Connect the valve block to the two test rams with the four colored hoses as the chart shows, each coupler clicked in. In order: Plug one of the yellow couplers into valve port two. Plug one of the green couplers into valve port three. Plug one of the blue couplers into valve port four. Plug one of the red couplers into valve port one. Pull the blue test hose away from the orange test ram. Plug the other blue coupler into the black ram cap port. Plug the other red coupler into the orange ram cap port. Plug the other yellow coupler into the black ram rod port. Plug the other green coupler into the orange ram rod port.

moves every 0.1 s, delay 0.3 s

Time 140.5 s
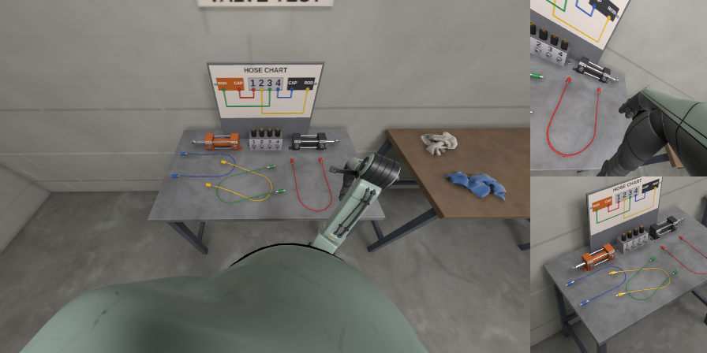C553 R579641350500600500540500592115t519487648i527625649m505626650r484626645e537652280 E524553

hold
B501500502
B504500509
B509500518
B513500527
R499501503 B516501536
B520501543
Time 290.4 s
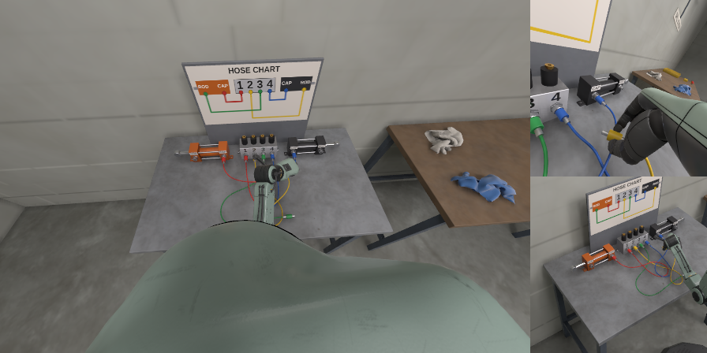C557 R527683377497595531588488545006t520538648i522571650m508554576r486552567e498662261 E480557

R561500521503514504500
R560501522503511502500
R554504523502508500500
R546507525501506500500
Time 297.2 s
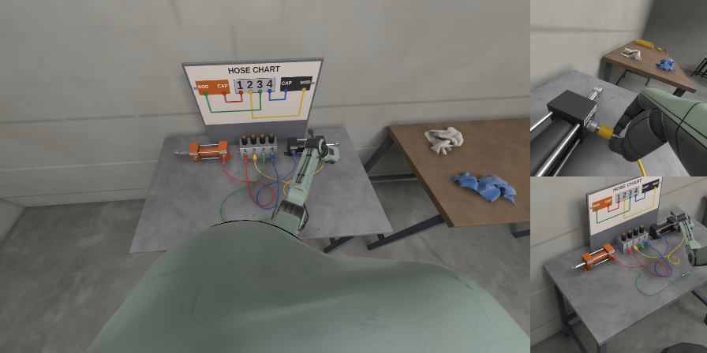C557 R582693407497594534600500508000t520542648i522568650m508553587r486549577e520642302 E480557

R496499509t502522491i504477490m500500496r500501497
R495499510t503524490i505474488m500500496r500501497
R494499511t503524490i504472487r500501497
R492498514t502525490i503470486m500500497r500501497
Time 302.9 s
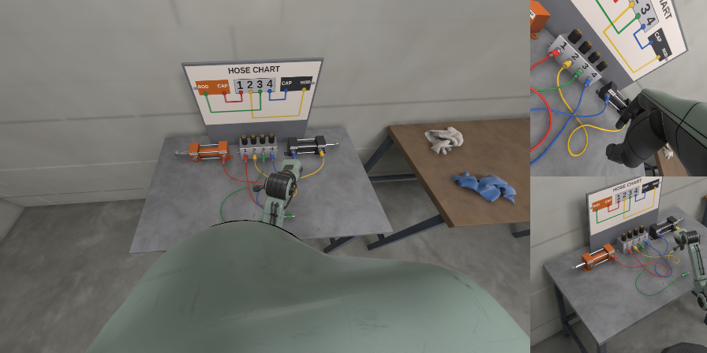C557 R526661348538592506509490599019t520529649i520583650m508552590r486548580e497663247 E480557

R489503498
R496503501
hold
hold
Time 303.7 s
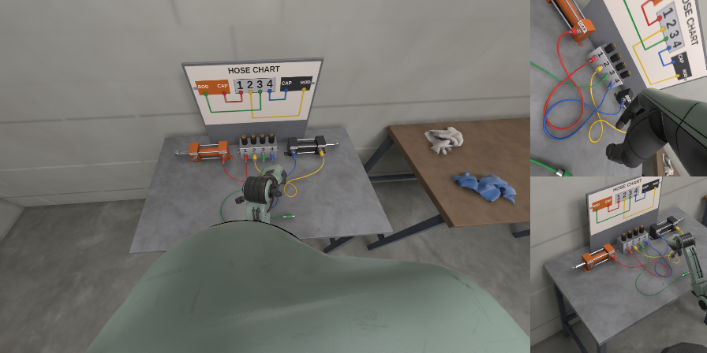C557 R515660340542591501498500600019t520529649i520583650m508552590r486548580e496663245 E480557

B463500500
B459500500
R501499497500500500500 B462500500
B471500500
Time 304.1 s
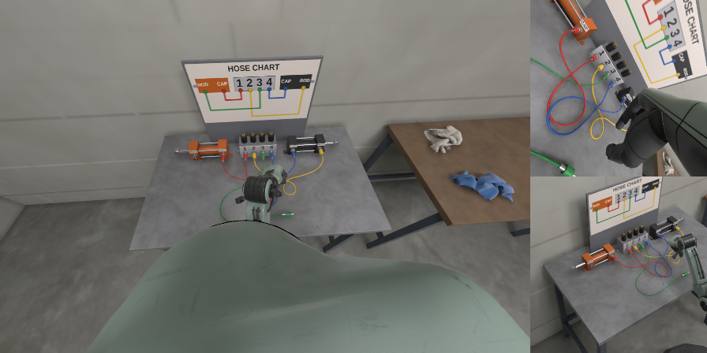C557 R515660339542591500498500600019t520529649i520583650m508552590r486548580e497663243 E480557

B485500499
hold
hold
hold
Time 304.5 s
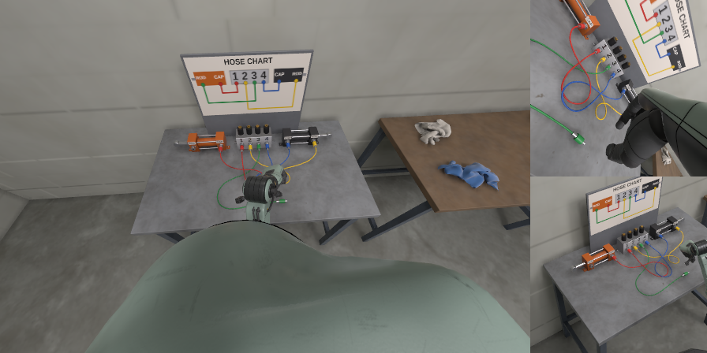C557 R515660341542591501498500600019t520529649i520583650m508552590r486548580e496663247 E480557

R500499499
hold
hold
hold
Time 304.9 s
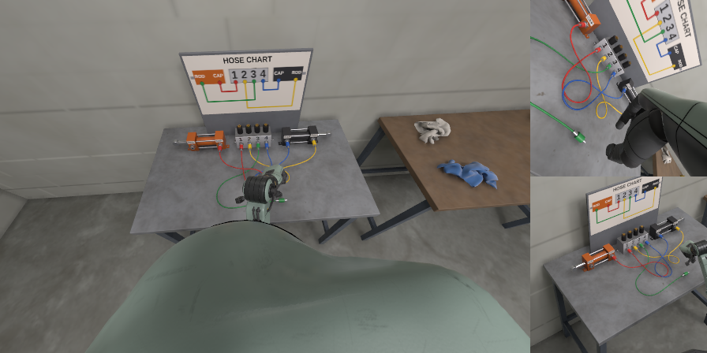C557 R515660340542591501498500600019t520529649i520583650m508552590r486548580e496663245 E480557

R500501501
R500506500e500506500
R500514499e500514500
R500520499e500520499
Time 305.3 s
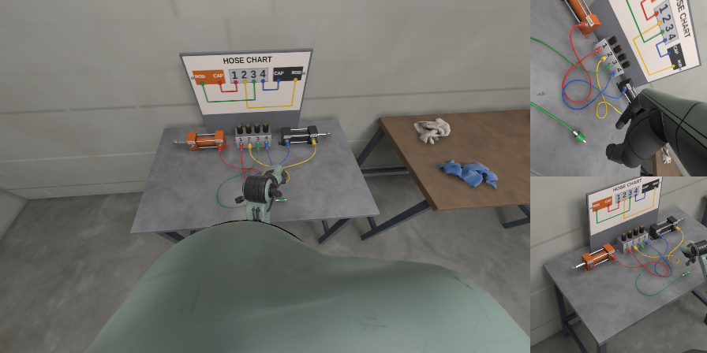C557 R515660340542591501498500600019t520529649i520583650m508552590r486548580e496663245 E480557

R500525500e500521496
R500525501e500521496
R500521500e500520499
R500519500e500520500
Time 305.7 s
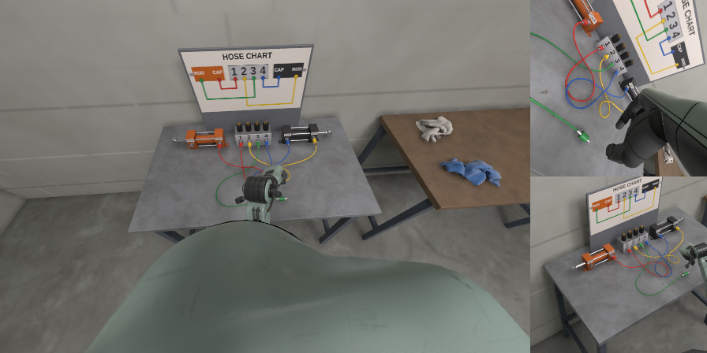C557 R515661340542591501498500600019t520529649i520583650m508552590r486548580e496664244 E480557

R500519500e500520501
R500515500e500520505
Re500513506
hold
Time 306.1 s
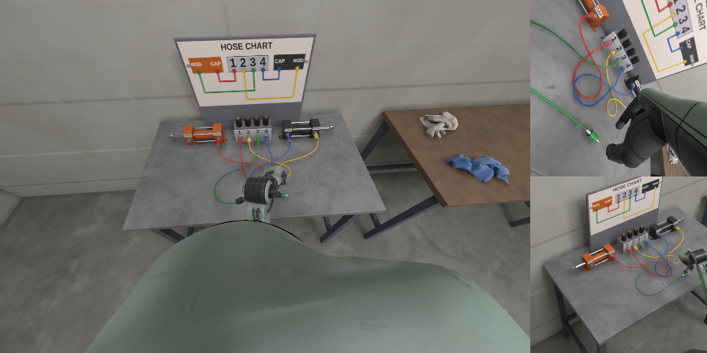C557 R515662340542591501498500600019t520529649i520583650m508552590r486548580e496663244 E480557

hold
hold
hold
R500507503
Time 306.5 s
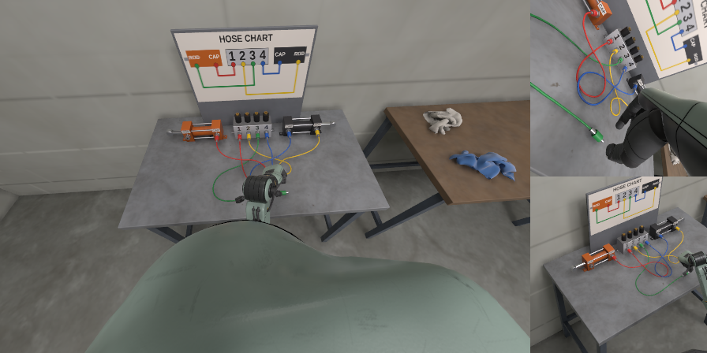C557 R515660340542591501498500600019t520529649i520583650m508552590r486548580e496663246 E480557

R501514506
R502520508500499500500
R503525510500498500500
R505527509
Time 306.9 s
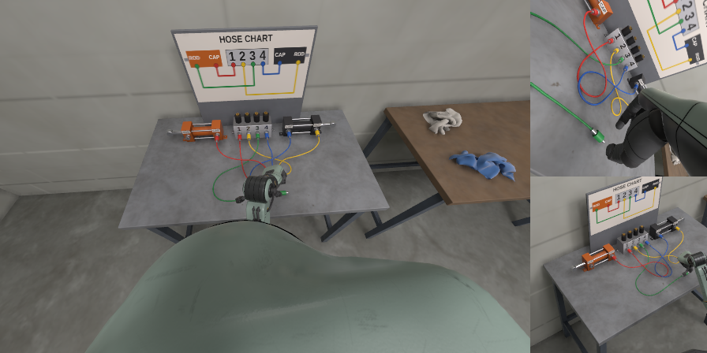C557 R515663342542591500498500600019t520529649i520583650m508552590r486548580e496663245 E480557

R507527506501499500500
R508524503
R508519501
R506513500
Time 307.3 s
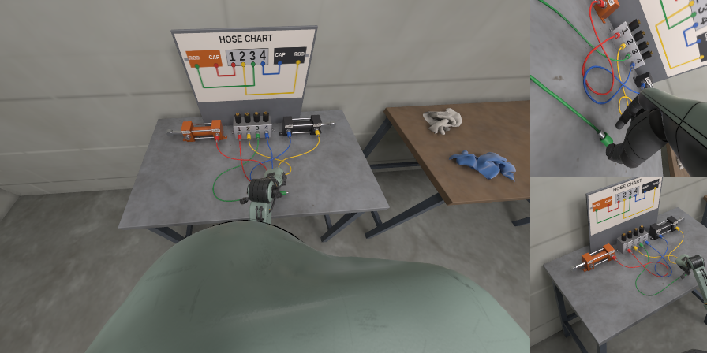C557 R517673345542591501497501600019t520529649i520583650m508552590r486548580e496663242 E480557

R503508500
R502504500
hold
hold
